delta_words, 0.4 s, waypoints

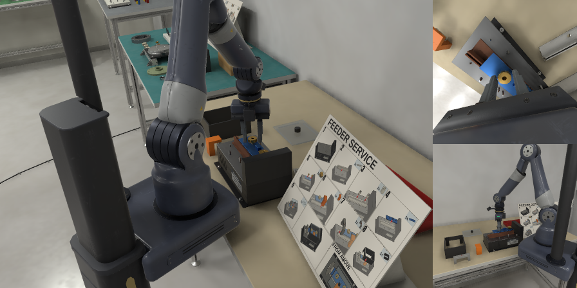R 48 654 1218, 0 100 0, 99 0 -17, 35. Base. Camera 1629, -5 48 88, 100 10 0

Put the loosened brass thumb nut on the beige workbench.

R right 0 cw 55 B500500500
